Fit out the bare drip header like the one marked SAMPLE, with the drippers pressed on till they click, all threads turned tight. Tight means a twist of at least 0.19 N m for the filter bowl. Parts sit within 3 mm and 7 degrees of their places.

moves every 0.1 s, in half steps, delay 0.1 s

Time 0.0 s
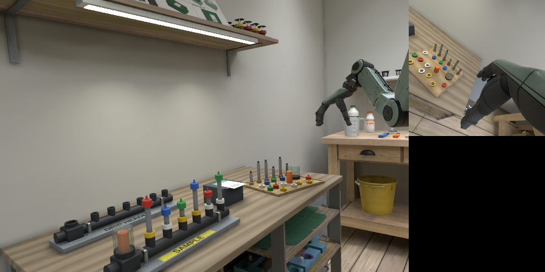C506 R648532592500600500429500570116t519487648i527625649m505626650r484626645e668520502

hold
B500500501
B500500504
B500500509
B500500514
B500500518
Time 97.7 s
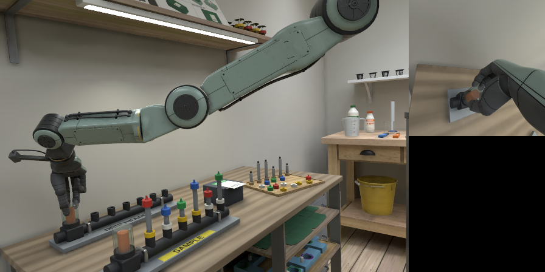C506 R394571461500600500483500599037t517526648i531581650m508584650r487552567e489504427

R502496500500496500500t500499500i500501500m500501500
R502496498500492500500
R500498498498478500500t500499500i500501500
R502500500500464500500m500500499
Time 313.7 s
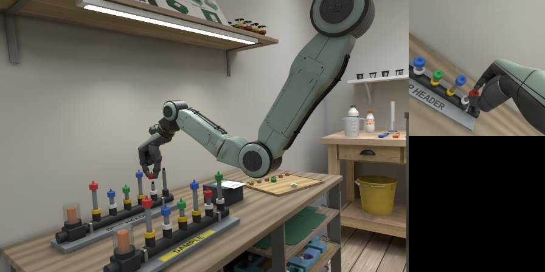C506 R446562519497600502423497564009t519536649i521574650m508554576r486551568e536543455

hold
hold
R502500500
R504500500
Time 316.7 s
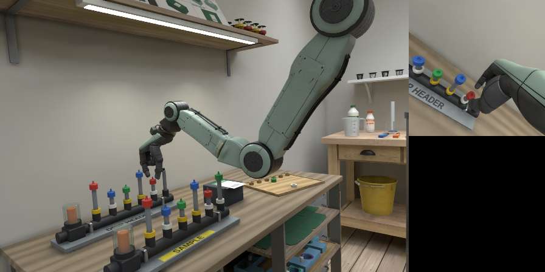C506 R447563519497600502423496564019t519530649i520582650m508553586r486548579e536543455

Rt500509500i501491500
Rt500511500i501494500
Rt500504500i501494500
Rt500504500i500495500
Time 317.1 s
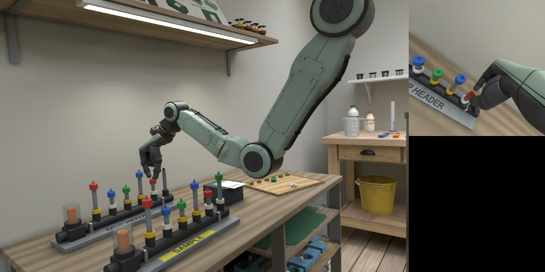C506 R447563519497600502423496564004t519541649i521573650m508553589r486548579e536543455

Rt500503499i500495499
R500502498t500501500i500498500
R500504498t500501500
R500506500
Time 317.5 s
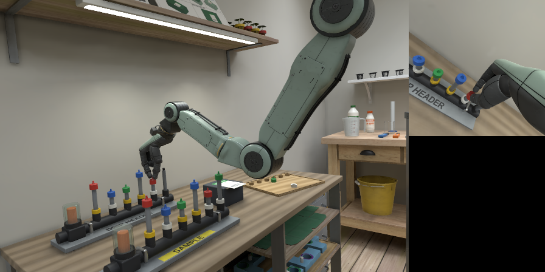C506 R447563519497600502423496564000t520543649i522569650m508553589r486548579e537543455

R500508500
R500514500
R502520500
R504528500
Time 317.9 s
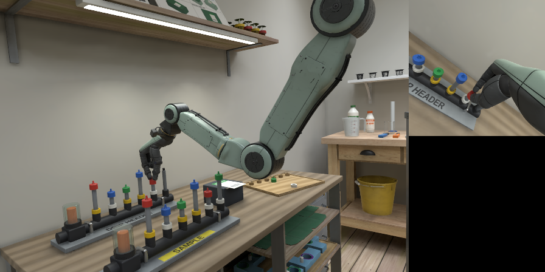C506 R447565519497600503423496564000t519543649i521569651m508553589r486548579e537544454

R502536500
R502536498i500500499
R502536498
Rt500498501
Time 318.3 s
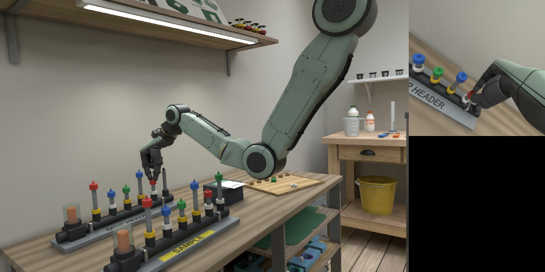C506 R447565519496600503423495564000t519545648i521570650m508553589r486548579e538544454

R500536500t500498501
R500532500t501503499i501494498m500500499r500500499
R500516500t501508498i501490497m500500496r500500496
R498502500t502511497i502487496
R498498500m500500496r500500496
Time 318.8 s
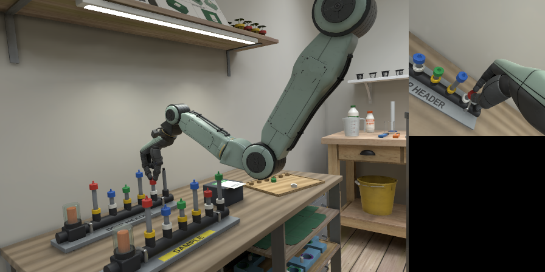C506 R447565519497600503423496564000t519546648i522569649m508553588r486549578e537544454

Rm500500496r500500497
Rt501507498i502491497m500500496r500501497
Rt500505498i501493498m500500496r500501497
Rt500502499i501496499m500500496r500501497
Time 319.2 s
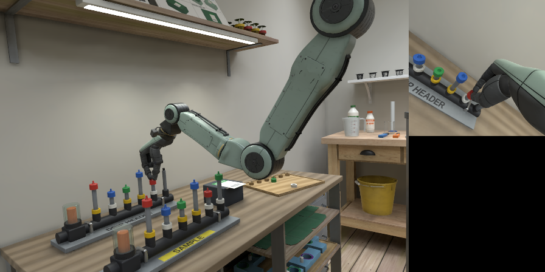C506 R447565519497600502423496564000t520547648i522568650m508553583r486549573e537544454

Rt500499500i500498499
Ri500499500m500500499
Rt500501500i499500500m500500501r500500501
Rt500501500i500501500m500500502
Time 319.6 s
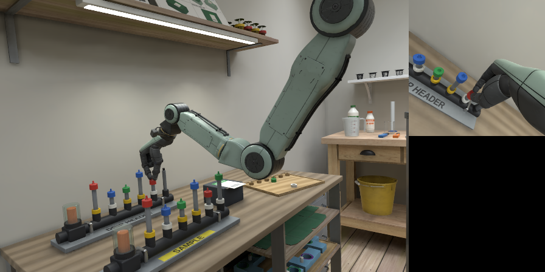C506 R447565519497600502423496564000t520546648i522568650m508553579r486550570e537544454

Rt500500499
Rt500499500i500501500
Rt500498500i500502500
Rt500496500i499504500
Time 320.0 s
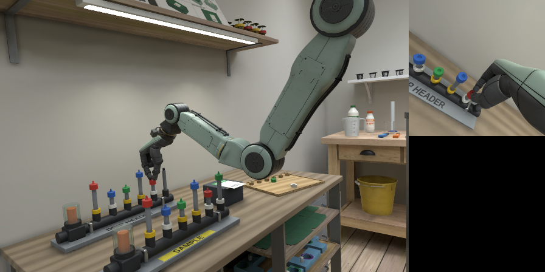C506 R447565519497600502423496564000t520546647i522569650m508553581r486550571e537544454

Rt500490501i499508500m500500502r500499503
Rt500487501i499511500m500498504r500499506
Rt500489501m500498505r500499506
Ri499505500m500499504r500500504
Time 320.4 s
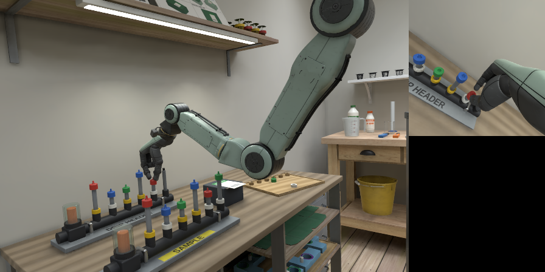C506 R447565519497600502423496564009t520537648i521577650m508553583r486549574e537544454

Rm500500503r500500503
Rm500501503
R500498500
R500494500
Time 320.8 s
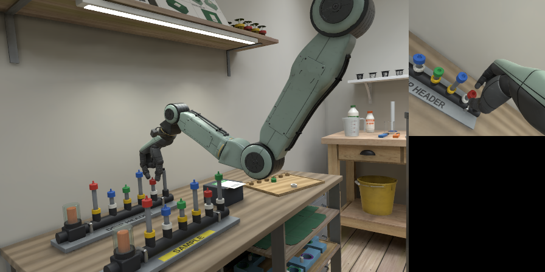C506 R447565519497600502423496564017t520531649i520582650m508552588r486549579e537544454

R500484500
R502474500
R504458502
R513446506500498500500m500500501
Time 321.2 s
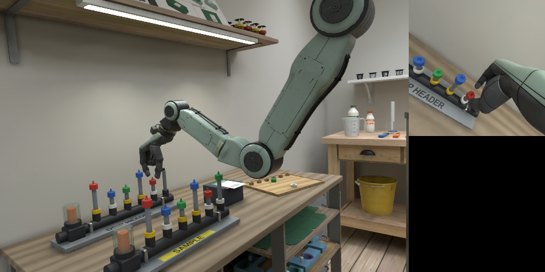C506 R447561519497600502423496564018t520531649i520582650m508552589r486549580e536543455

R547452516498496500500
R580468525498494500500
R597492532498492500500
R603508532498490500500
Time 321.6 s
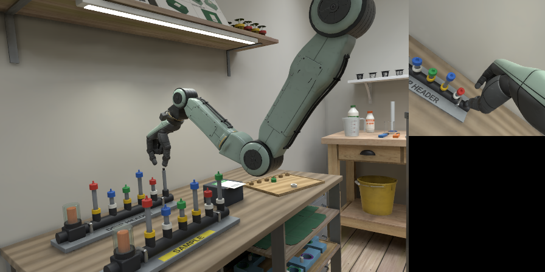C506 R457552522497600502421496562018t520530649i520582650m508552590r486549580e539543458

R603516532498490500500
R601518532498492500500
R601518532498492500500
R599518532496492500500
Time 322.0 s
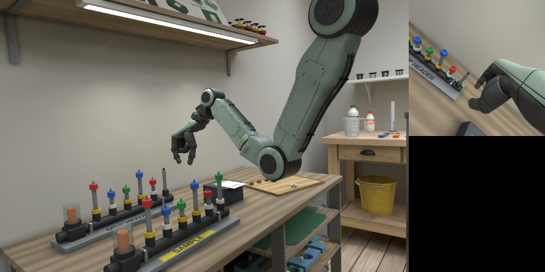C506 R479554529496600501417496556018t520530649i520582650m508552590r486549580e552547459

R599518532496490500500
R599516534498490500500
R601518532498492500500
R601518532498492500500
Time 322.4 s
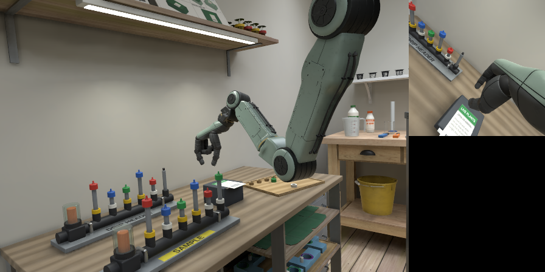C506 R502558537495600499413496550018t520530649i520582650m508552590r486549580e562549461

R599516532498492500500
R599516534498492498500
R601516534498492498500
R599516532498492500500
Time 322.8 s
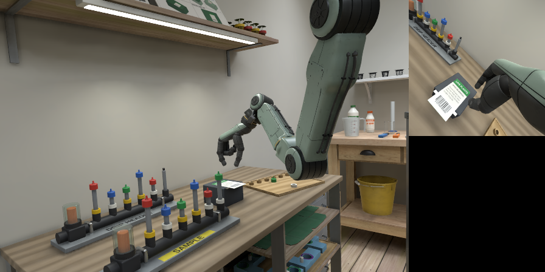C506 R524562544495600497410497544018t520530649i520582650m508552590r486549580e571549464

R599516532498492500500
R599516532498492500500
R601516532498490498500
R601516534498490498500
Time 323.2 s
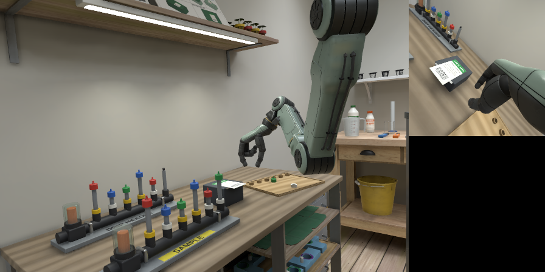C506 R547565551494600495408496538018t520530649i520582650m508552590r486549580e580547469

R599516532498492500500
R599516532500492500500
R599518532500492500500
R597524532498492500500
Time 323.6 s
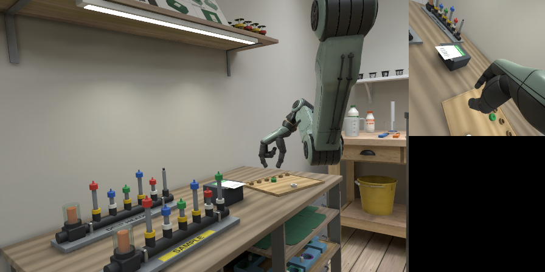C506 R569569558494600494405496531018t520530649i520582650m508552590r486549580e589542477

R589538529498492498500
R574552525500494498500
R543560515
R516554504
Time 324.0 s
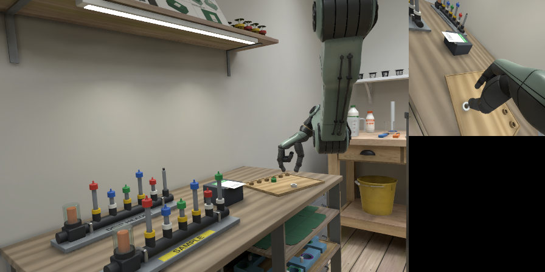C506 R589578565494600492403496526018t520530649i520582650m508552590r486549580e599535485

R502532500500500498500
hold
hold
hold
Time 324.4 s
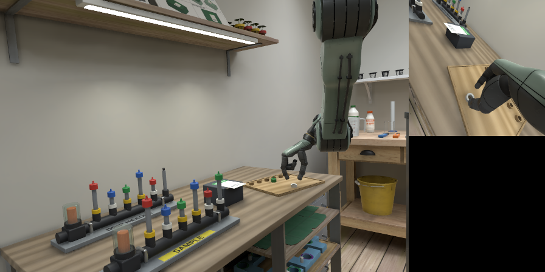C506 R591585565494600492403496525018t520530649i520582650m508552590r486549580e600534485

hold
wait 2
R498498498
hold
hold
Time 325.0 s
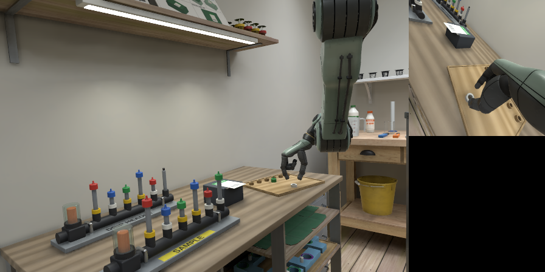C506 R591585565494600492403497526018t520530649i520582650m508552590r486549580e599535485

R500504500
R502516500
R504528500
R502532500
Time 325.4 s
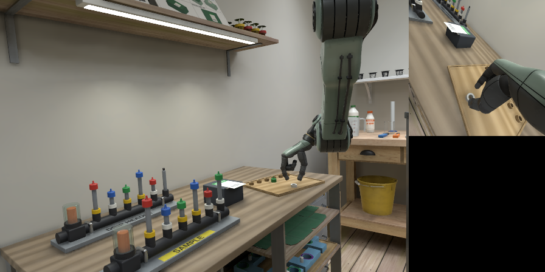C506 R591587565495600492403497526018t520530649i520582650m508552590r486549580e599535485

R500526500
R500514500
hold
hold
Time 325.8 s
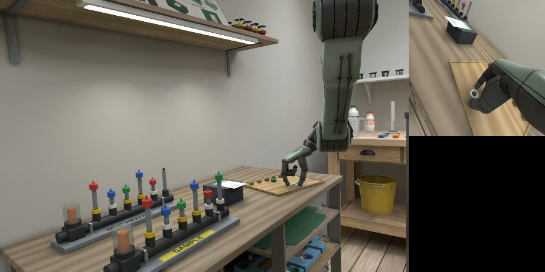C506 R591592565494600492403497526018t520530649i520582650m508552590r486549580e600535485

Rt500502500
R500502500t500505500i500497500
hold
Rt499504500i500497500
Rt499504500i500497500
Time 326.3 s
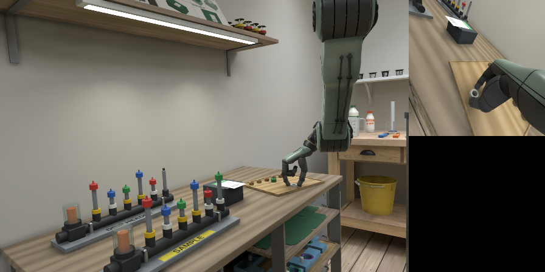C506 R591593565494600492403497526013t520534649i520580650m508552590r486549580e600535485

Rt500504500i500497500
Rt500501500i500499500
R500494500t501503499i501497499m500500499
R498472498t501506498i501494498m500500497r500500497
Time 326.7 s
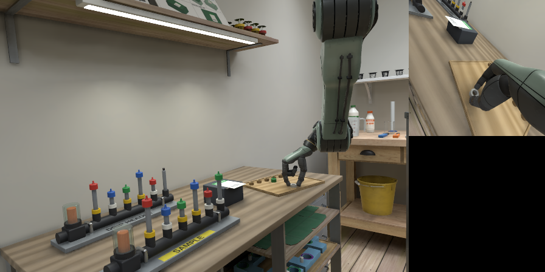C506 R591592565494600492403497526010t519537649i520579650m508552590r486549580e600535485

R494446497t501509497i501491498m500499496r500500496
R475426493m500500496
R451420488m500500496r500500497
R426436481t501508498m500500496r500500497
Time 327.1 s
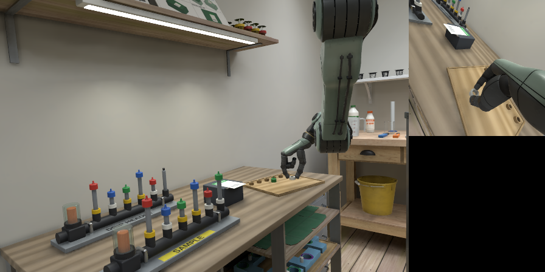C506 R589581564494600493403497526008t519538648i521578650m508552586r486549576e598535484

R408454475m500500496r500500497
R398468474m500500496r500501497
R396476474m500500496r500501497
R397480472
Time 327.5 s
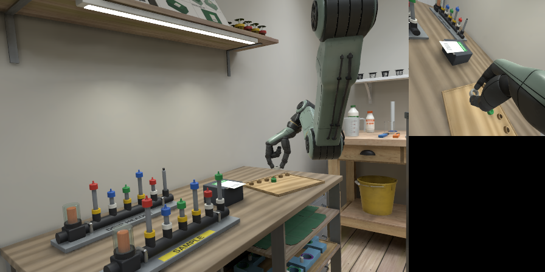C506 R570570560495600493403497526008t519538648i521578650m508552580r486549572e590540480

R396478474m500501497r500501497
R398478474
R398478474
R398478474i501491498m500501499r500501499
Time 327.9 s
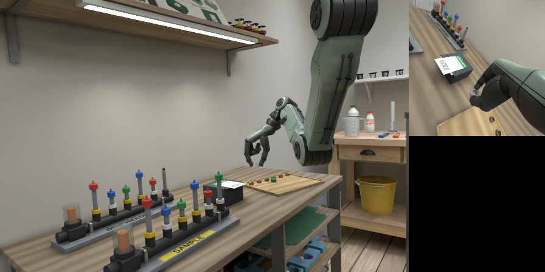C506 R547565554495600492403497526008t519538648i521578650m508553577r486550569e580543476

R398478474
R398478474
R398478474
R398476474
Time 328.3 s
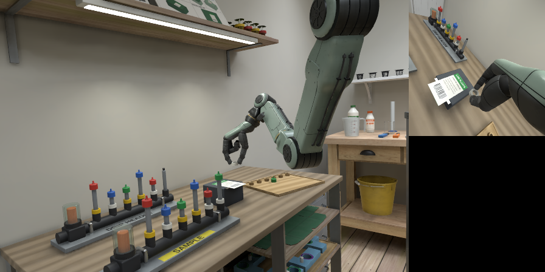C506 R524560548495600492403497526009t519538648i521577650m508554576r486551568e571544474

R397476472
R397476472
R398478474
R398478474
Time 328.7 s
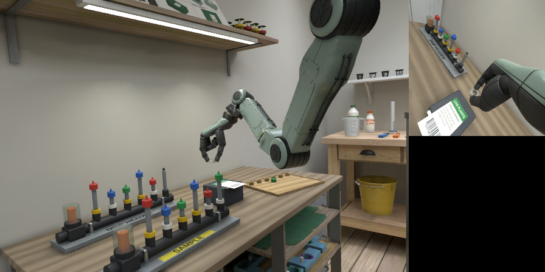C506 R501555542495600492403497526009t519538648i521577650m508554576r486551568e560542474

R398476474
R398478474
R398478474
R399484472
